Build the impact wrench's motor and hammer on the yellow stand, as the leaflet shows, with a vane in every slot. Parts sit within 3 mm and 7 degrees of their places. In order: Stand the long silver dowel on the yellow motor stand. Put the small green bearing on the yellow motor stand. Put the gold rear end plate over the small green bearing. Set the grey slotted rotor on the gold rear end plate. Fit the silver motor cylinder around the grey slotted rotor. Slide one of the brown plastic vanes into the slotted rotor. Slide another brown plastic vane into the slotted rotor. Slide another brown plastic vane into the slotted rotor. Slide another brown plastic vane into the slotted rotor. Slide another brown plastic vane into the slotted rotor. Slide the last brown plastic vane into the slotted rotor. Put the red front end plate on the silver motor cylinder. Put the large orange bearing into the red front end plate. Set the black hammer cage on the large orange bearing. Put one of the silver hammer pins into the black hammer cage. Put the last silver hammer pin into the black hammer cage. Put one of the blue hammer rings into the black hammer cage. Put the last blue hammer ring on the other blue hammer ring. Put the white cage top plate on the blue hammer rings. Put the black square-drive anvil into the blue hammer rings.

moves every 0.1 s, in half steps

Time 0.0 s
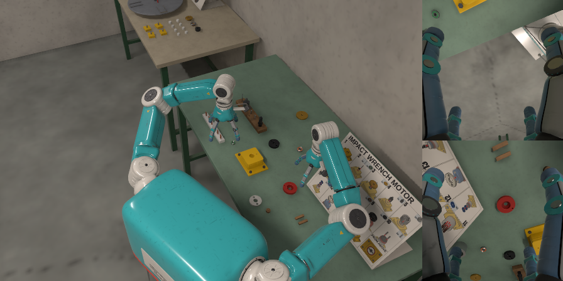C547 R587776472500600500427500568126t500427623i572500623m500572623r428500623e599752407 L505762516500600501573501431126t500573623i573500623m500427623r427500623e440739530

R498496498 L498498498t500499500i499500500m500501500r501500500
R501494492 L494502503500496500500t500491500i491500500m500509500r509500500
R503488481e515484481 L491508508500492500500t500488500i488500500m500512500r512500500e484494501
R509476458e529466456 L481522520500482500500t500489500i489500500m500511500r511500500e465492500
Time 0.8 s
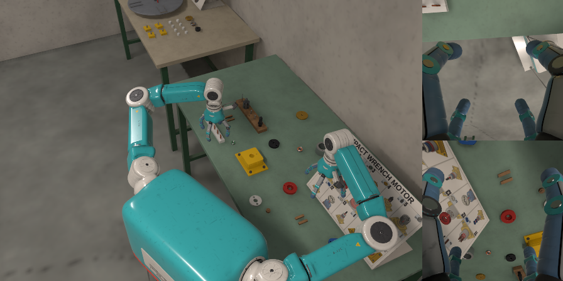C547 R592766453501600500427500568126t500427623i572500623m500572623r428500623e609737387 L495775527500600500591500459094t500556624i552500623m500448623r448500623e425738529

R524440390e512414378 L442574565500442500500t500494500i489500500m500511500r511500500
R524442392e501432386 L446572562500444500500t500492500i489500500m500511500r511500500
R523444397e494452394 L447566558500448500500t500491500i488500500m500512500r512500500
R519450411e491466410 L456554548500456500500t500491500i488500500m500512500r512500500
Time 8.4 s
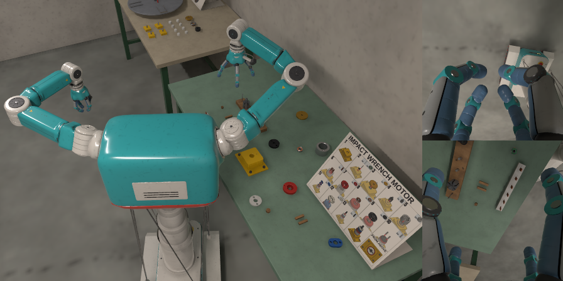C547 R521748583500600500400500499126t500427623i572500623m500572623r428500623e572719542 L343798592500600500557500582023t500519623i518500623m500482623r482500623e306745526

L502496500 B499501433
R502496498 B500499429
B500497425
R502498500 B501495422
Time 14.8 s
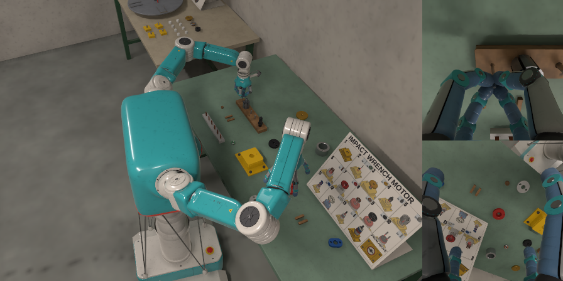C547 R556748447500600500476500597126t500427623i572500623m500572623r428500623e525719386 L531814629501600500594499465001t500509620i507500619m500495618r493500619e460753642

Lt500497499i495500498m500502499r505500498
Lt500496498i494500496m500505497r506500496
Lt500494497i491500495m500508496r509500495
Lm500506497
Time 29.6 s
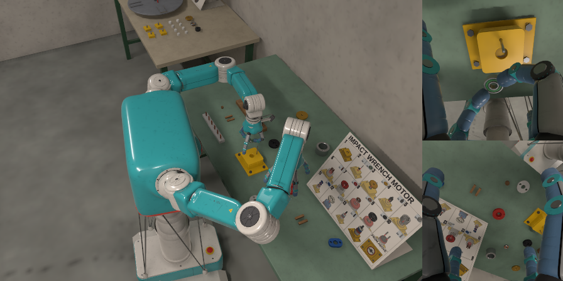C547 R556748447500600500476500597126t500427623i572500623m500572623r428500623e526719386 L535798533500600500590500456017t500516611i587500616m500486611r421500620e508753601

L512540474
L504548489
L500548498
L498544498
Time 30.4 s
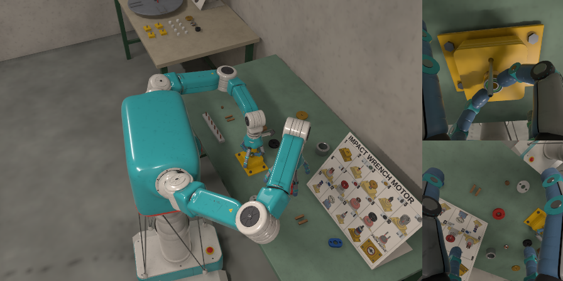C547 R556748447500600500476500597126t500427623i572500623m500572623r428500623e526719386 L537816531500600500590500456017t500516611i587500616m500486611r421500620e508763597

hold
hold
hold
hold
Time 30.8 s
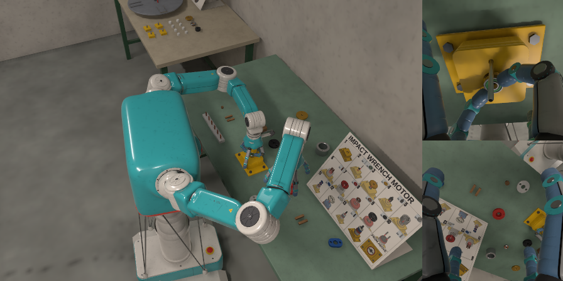C547 R556748447500600500476500597126t500427623i572500623m500572623r428500623e526719386 L536817531500600500590500456017t500516611i587500616m500486611r421500620e508763597

L498498498502500498500
hold
L498498500502500498500
L498500500502500498500
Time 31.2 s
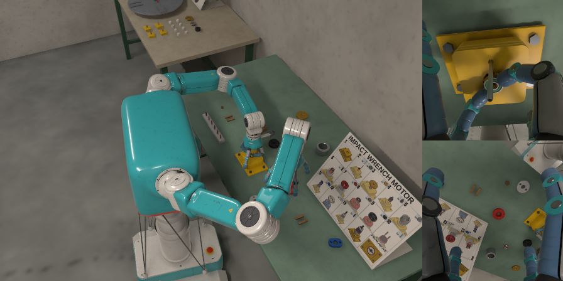C547 R556748447500600500476500597126t500427623i572500623m500572623r428500623e526719386 L536817531501600501590499456017t500516611i587500616m500486611r421500620e508763597

L498502500502500498500
L498502498
L498502500
hold
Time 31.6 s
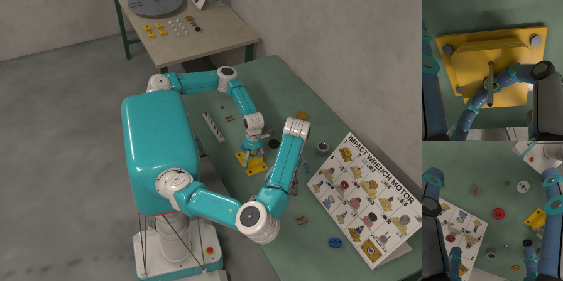C547 R556748447500600500476500597126t500427623i572500623m500572623r428500623e526719386 L536819531502600501590498456017t500516611i587500616m500486611r421500620e508764597

hold
hold
Lt500498498m500502499
Lt500499500m500501500
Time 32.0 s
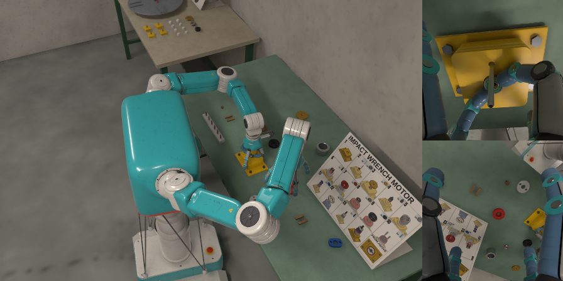C547 R556748447500600500476500597126t500427623i572500623m500572623r428500623e526719386 L536819531502600501590499456017t500516611i587500616m500486611r421500620e508764597

Lt500502500m500498500
Lt500503500m500497500
Lt500505500m500495500
Lt500506500i504500497m500493500r493500496
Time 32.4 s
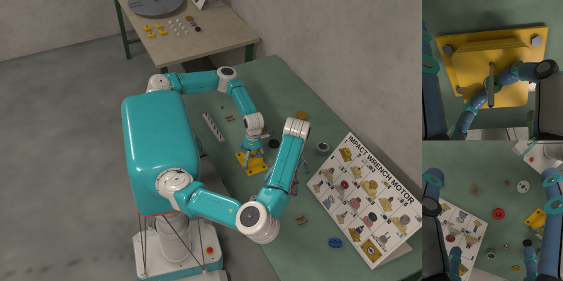C547 R556748447500600500476500597126t500427623i572500623m500572623r428500623e526719386 L536819531502600501590499456024t500520611i587500616m500482611r421500620e508764597

Lt500504500i505500496r488500493
hold
Li504500497r492500495
Lr493500495
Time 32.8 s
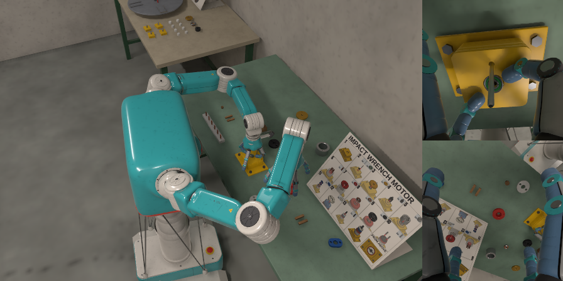C547 R556748447500600500476500597126t500427623i572500623m500572623r428500623e526719386 L536819531502600501590499456031t500523611i591500613m500478611r409500613e508764597

L500490498r494500495
L500476498498500502500i503500497
L498468500i503500497
L498468500498500502500i503500497
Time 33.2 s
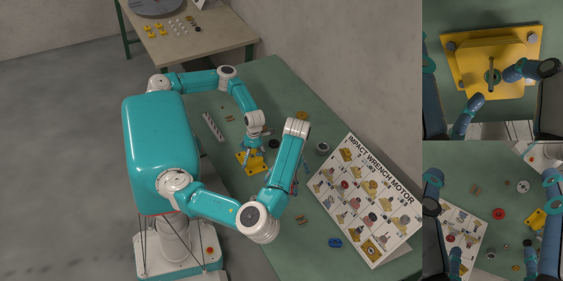C547 R556748447500600500476500597126t500427623i572500623m500572623r428500623e526719386 L536814531501600500590499456031t500523611i592500612m500478611r405500609e508762597

L498476498
Li505500495
hold
Li503500497
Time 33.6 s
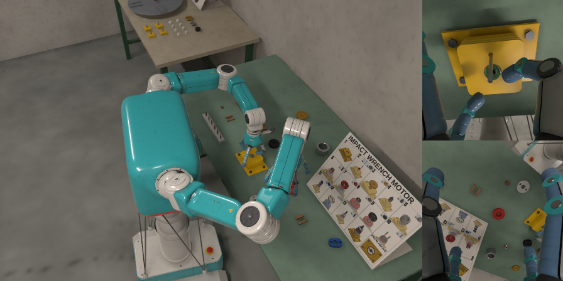C547 R556748447500600500476500597126t500427623i572500623m500572623r428500623e526719386 L536812531500600500590500456031t500523611i593500611m500478611r404500609e508761597

L498496500i503500497
L498498498t500495500m500505500
L497502494
L495510493
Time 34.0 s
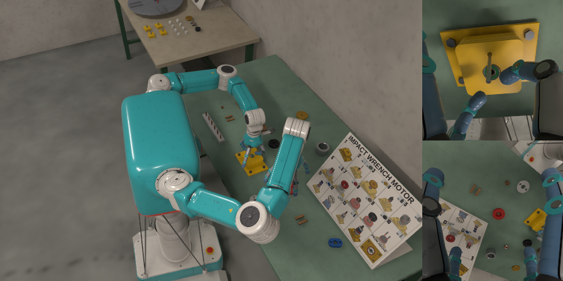C547 R556748447500600500476500597126t500427623i572500623m500572623r428500623e526719386 L536813530500600500590500456024t500519611i592500612m500481611r404500609e509761597

L495518495t500496500m500505500
L497518496m500505500
L500514498t500496500m500505500
L498510498t500496500m500505500
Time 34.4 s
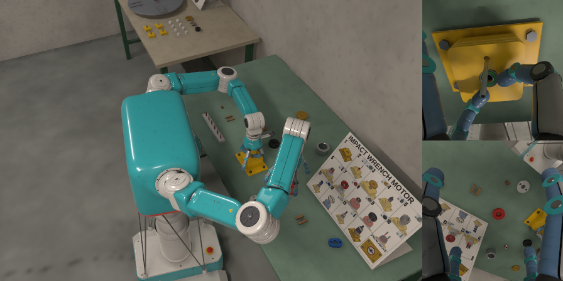C547 R556748447500600500476500597126t500427623i572500623m500572623r428500623e526719386 L536817529500600500590500456015t500515611i592500612m500486611r404500609e509763596

L498508500t500496500m500505500
L498506500t500495500m500505500
L500506500t500495500m500505500
L500508500t500500499
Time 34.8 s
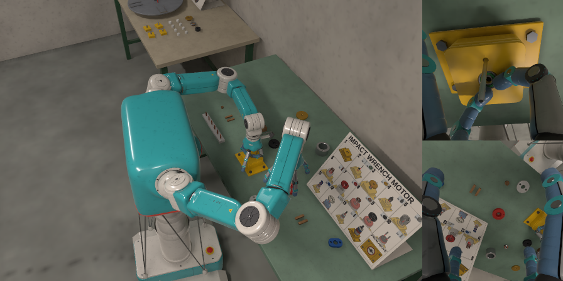C547 R556748447500600500476500597126t500427623i572500623m500572623r428500623e526719386 L536818529501600500590499456004t500509610i592500612m500492610r404500609e508764596

Lt500502500m500504501
L496506503t500503501m500503502
hold
Lm500502502
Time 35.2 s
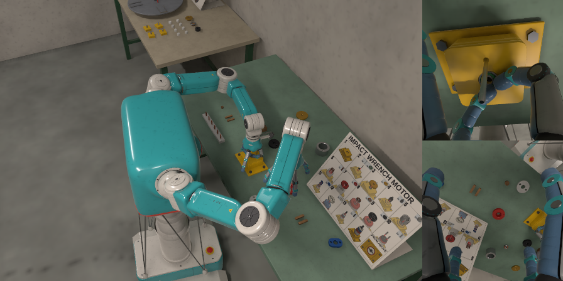C547 R556748447500600500476500597126t500427623i572500623m500572623r428500623e526719386 L536819529501600500590499456001t500511609i592500612m500497609r404500609e508764596

Lt500502502m500500503
Lt500504502m500493503
Lt500506502m500486503
Lt500507502m500484503
L498502500t500506502m500484504
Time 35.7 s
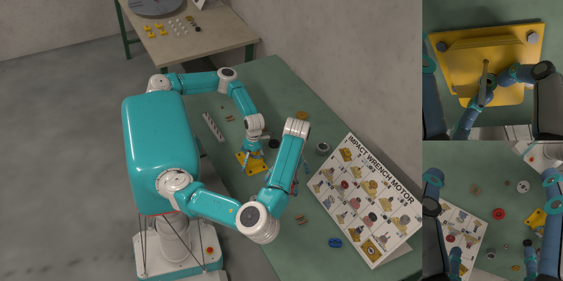C547 R556748447500600500476500597126t500427623i572500623m500572623r428500623e526719386 L536819529501600500590499456013t500517611i592500612m500490607r404500609e508764596

Lm500486504
Lt500501500m500487505
Lm500494502
L498494500m500500501
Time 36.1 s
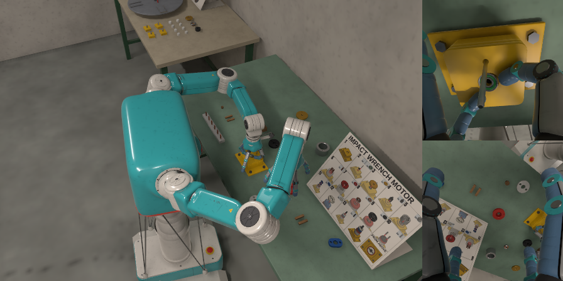C547 R556748447500600500476500597126t500427623i572500623m500572623r428500623e526719386 L536819529500600500590500456026t500518611i592500612m500479611r404500609e508765596

L498488500t500498499m500502499
L500476502t500495498i502500498m500507497r502500502
L501466506t500493496i499500501m500511494r504500504
L501468506t500502501i504500496m500501501r499500500
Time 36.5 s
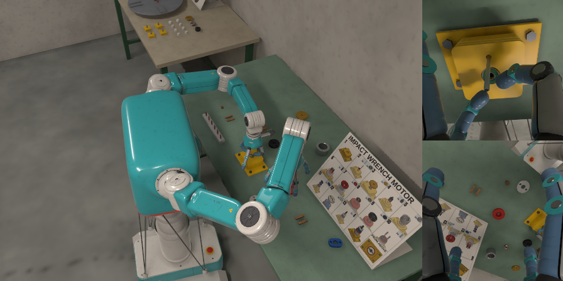C547 R556748447500600500476500597126t500427623i572500623m500572623r428500623e526719386 L536815530500600500590500456013t500513609i591500613m500486608r406500610e509762597

L501476506t500504502i503500497
L501484504
Li503500497
hold
Li504500497
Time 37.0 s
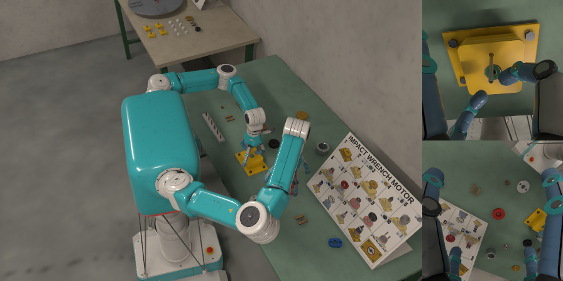C547 R556748447500600500476500597126t500427623i572500623m500572623r428500623e526719386 L536812531501600500590500456022t500518611i591500613m500482611r405500610e508761598

hold
L497500496t500495500i505500496m500505500
L494506491
L494514491t500495500m500505500
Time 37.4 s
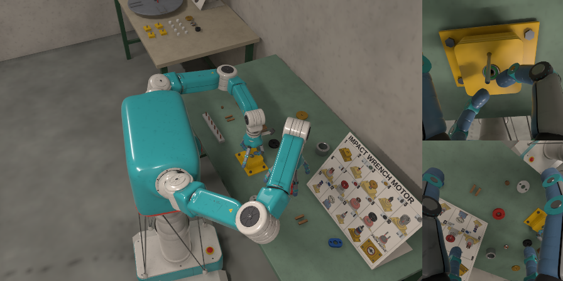C547 R556748447500600500476500597126t500427623i572500623m500572623r428500623e526719386 L536814530500600500590500456014t500514611i595500609m500486611r405500610e509761597

L497520494t500495500m500505500
L500520498t500496500m500505500
L498514498t500495500m500505500
L498510500t500495500m500505500
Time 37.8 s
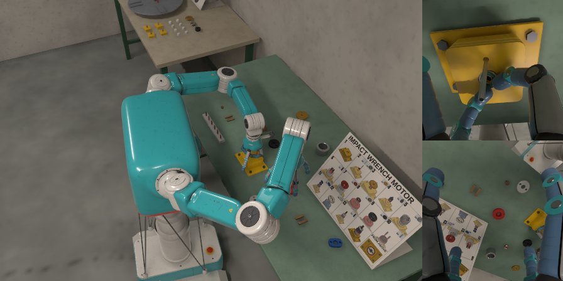C547 R556748447500600500476500597126t500427623i572500623m500572623r428500623e526719386 L536818529500600500590500456004t500508611i596500609m500491611r405500610e509764596

L498508500t500495500m500505500
L498508500t500496500m500505500
Lt500498499m500504498
L498504502t500490492i498500502m500515487r501500501
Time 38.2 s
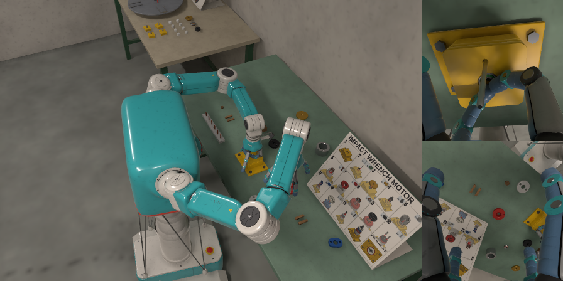C547 R556748447500600500476500597126t500427623i572500623m500572623r428500623e526719386 L536819529500600500590500456000t500505611i596500609m500495611r405500610e508764596

Lt500484485i495500504m500523476r504500503
Lt500483483i494500505m500524473r506500505
Lt500486486m500521477r504500503
Lt500497494i501500500m500509490r499500500
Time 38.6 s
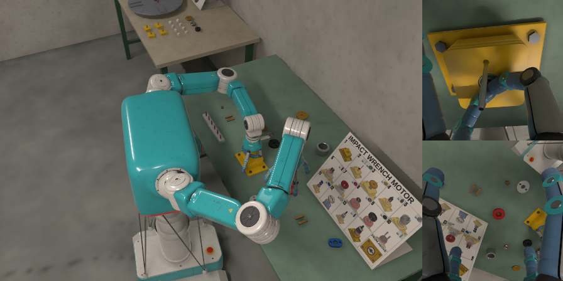C547 R556748447500600500476500597126t500427623i572500623m500572623r428500623e526719386 L536820529500600500590500456000t500503609i591500613m500496610r410500614e508765596

Lt500510500i504500496m500493499r496500497
Lt500514502i505500495m500486502r494500495
Li503500497r495500495
Lt500507502i505500495
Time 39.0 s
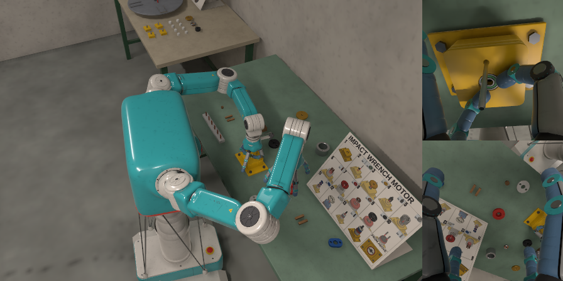C547 R556748447500600500476500597126t500427623i572500623m500572623r428500623e526719386 L536819529500600500590500456016t500515610i592500612m500485610r405500610e508765596

Lt500505502m500495502
Lm500496501
L500494500i503500497r498500498
L498486500t500503501i503500497m500496501r498500498
L500476502t500502501m500499501r498500498
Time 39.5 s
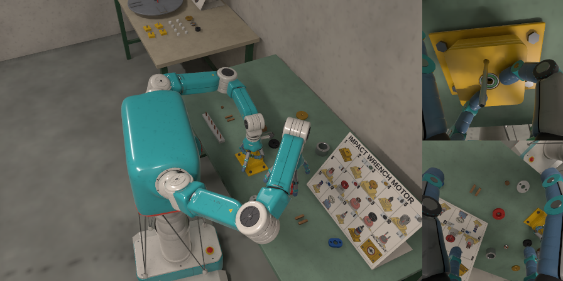C547 R556748447500600500476500597126t500427623i572500623m500572623r428500623e526719386 L536818529500600500590500456024t500519612i593500612m500481611r408500612e508764596

L501466504t500499500r498500498
L501468506m500501500r498500498
L501476504r498500498
L500486502
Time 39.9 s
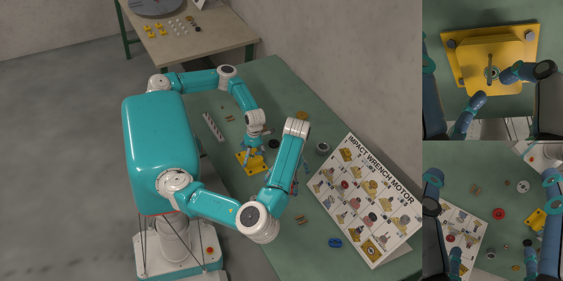C547 R556748447500600500476500597126t500427623i572500623m500572623r428500623e526719386 L536813531501600500590500456024t500518612i593500612m500481611r409500613e509761597

L498492502
Lm500501500r496500497
hold
hold
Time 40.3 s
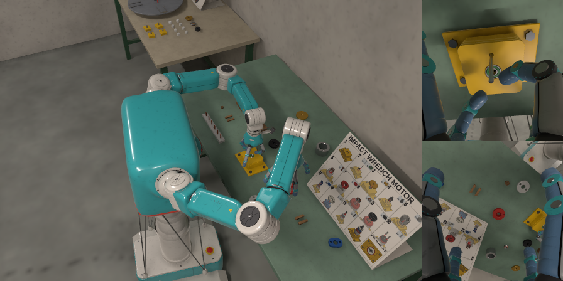C547 R556748447500600500476500597126t500427623i572500623m500572623r428500623e526719386 L536812531501600500590500456023t500518612i593500612m500482611r408500613e508761598

Lt500502502i502500498m500498502r499500499
Lt500513509i497500502m500486509r505500503
Lt500531513i489500507m500466514r513500508
Lt500547510i484500509m500453510r517500510
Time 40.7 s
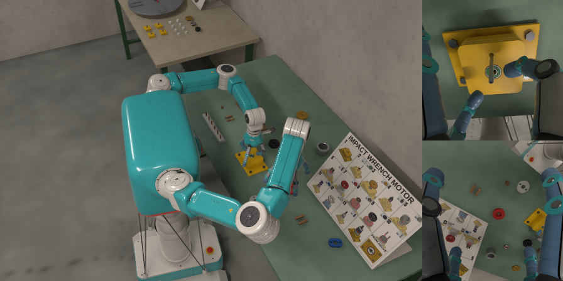C547 R556748447500600500476500597126t500427623i572500623m500572623r428500623e526719386 L536812531500600500590500456048t500531620i587500616m500470620r412500615e508761598

Lt500540503i486500507m500458503r515500508
Lt500526498i492500503
Li498500500
Li501500498
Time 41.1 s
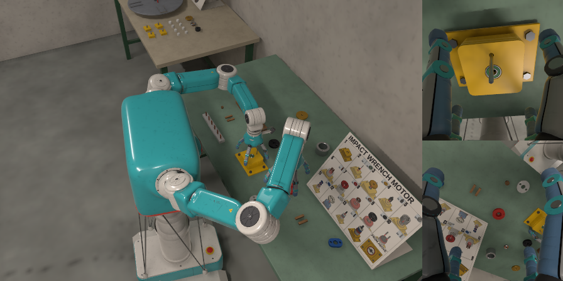C547 R556748447500600500476500597126t500427623i572500623m500572623r428500623e526719386 L536812531500600500590500456126t500572623i569500626m500429624r426500623e508761598

Li503500498
L498490498t500490500i495500497m500508500r510500501
L498478498t500488500i492500497m500511500r513500501
L498458500t500489500m500511500r512500500
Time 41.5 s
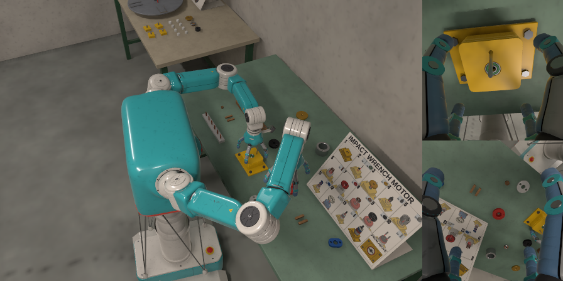C547 R556748447500600500476500597126t500427623i572500623m500572623r428500623e526719386 L536810531500600500590500456112t500563624i561500625m500437624r437500624e509760597

L500440502t500492499i496500497m500510499r510500499
L501432508500496500500t500494500i492500499m500510500r510500500
L502438522500492500500t500495500i489500500m500510500r511500500
L503454542500486500500t500494500i489500500m500511500r512500500
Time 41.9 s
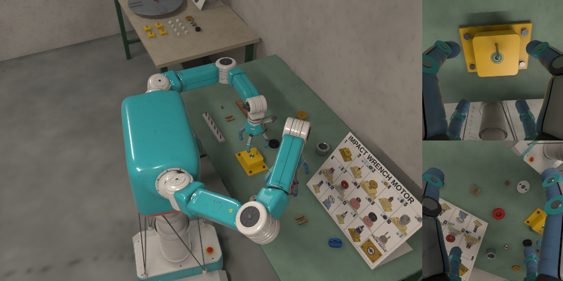C547 R556748447500600500476500597126t500427623i572500623m500572623r428500623e526719386 L537797534501600500591499459093t500555623i552500623m500448624r449500623e508753599

L506478558500478500500t500493500i489500500m500511500r511500500
L509494576500472500500t500493500i489500500m500510500r510500500
L510504596500466502500t500493500i495500500m500504500r505500500
L513506611500460500500t500492500i495500500m500504500r504500500
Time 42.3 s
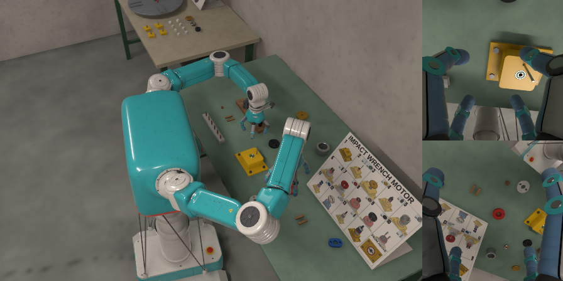C547 R556748447500600500476500597126t500427623i572500623m500572623r428500623e526719386 L539797552500600500598500481075t500547623i543500623m500458624r459500623e502752611

L514508617500458500500t500492500
L514508617500456500500t500494499i485500497m500515497r514500497
L512508618500456500500t500498500i498500500m500501500r501500500
L512508620500458500500t500499500i501500500m500499500
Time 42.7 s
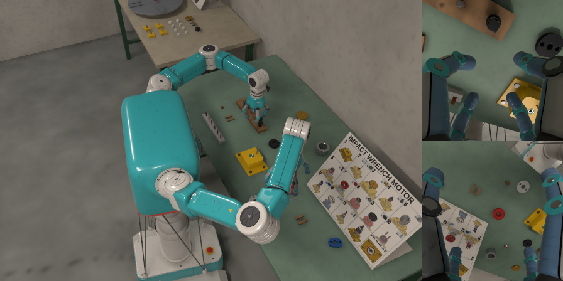C547 R556748447500600500476500597126t500427623i572500623m500572623r428500623e526719386 L542799578500600500599500514062t500540623i535500623m500465623r465500623e490752625

L514508619500458500500
L514508619502456500500
L512508618502456500500
L512508618500458500500
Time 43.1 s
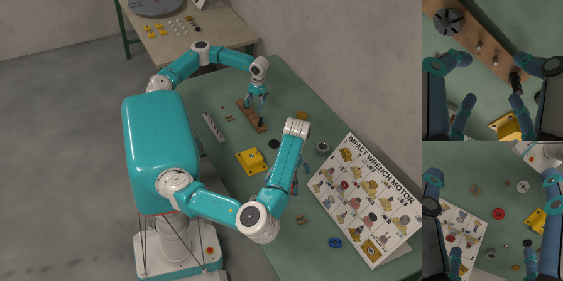C547 R556748447500600500476500597126t500427623i572500623m500572623r428500623e526719386 L545802603500600500589500545065t500540623i539500623m500461623r461500623e480752632

L514508619500458500500
L514508617502458500500
L511506612502458500500
L509506600502464498500
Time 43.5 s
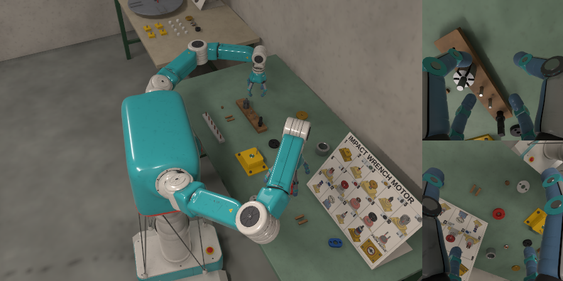C547 R556748447500600500476500597126t500427623i572500623m500572623r428500623e525719386 L548804628500600499571501570065t500540623i539500623m500461623r461500623e476752635

L508506584502470498500
L507512564502476500500
L504524546502484500500
L501530528502490500500
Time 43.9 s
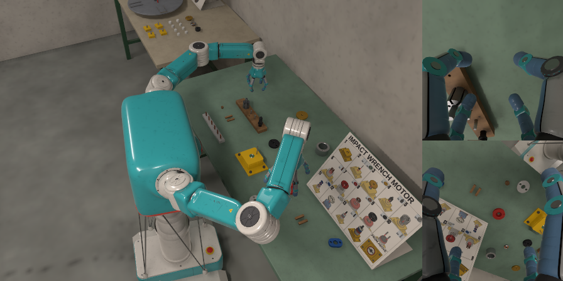C547 R556748447500600500476500597126t500427623i572500623m500572623r428500623e525719386 L549809641500600500560500580065t500540623i539500623m500461623r461500623e477754634

L500524512
L500512502
hold
L498498500
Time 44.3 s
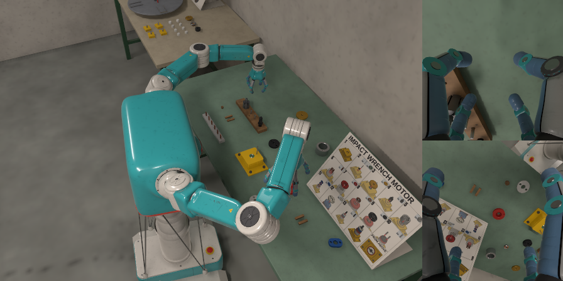C547 R556748447500600500476500597126t500427623i572500623m500572623r428500623e526719386 L550812642500600500559500581065t500540623i539500623m500461623r461500623e478756634

hold
hold
B500500505
B500500518
R498496500 L496496501 B500500534
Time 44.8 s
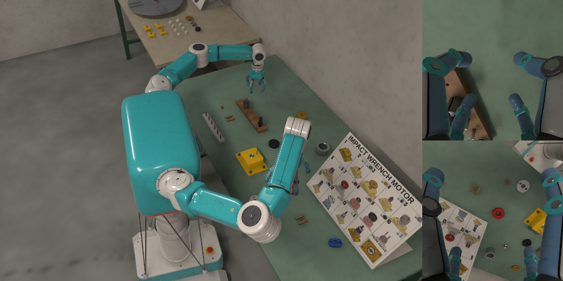C547 R557748449500600500474500597126t500427623i572500623m500572623r428500623e528719388 L547812643500600500557500582065t500540623i539500623m500461623r461500623e475756634

B500501540
R500498502500498500500 B500502532
R502498500 B502504516
R499498496500500500500 L501496496 B511505505
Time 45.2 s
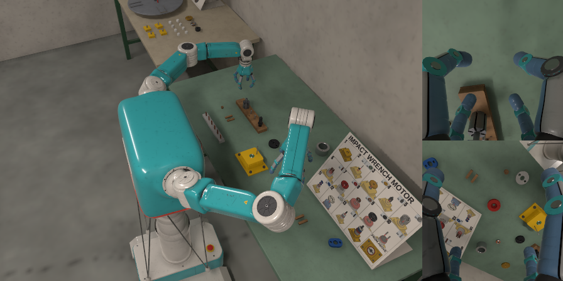C547 R562748459500600500465500594126t500427623i572500623m500572623r428500623e538719395 L534812651500600500550500587065t500540623i539500623m500461623r461500623e463756636

B525505500
B536505494
B537504489
B529504488
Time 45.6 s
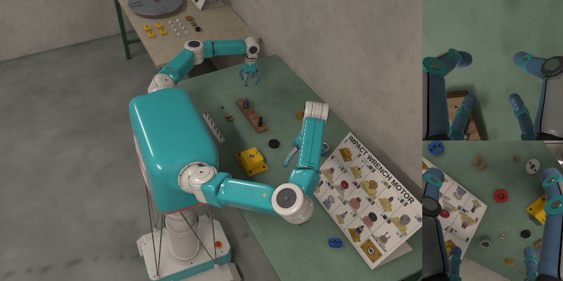C547 R576748467500600500463500593126t500427623i572500623m500572623r428500623e552719402 L544813658500600500548500588065t500540623i539500623m500461623r461500623e472756641

L491490497 B515504485
B504504477
B500503473
R500498500 L502498500 B499502463
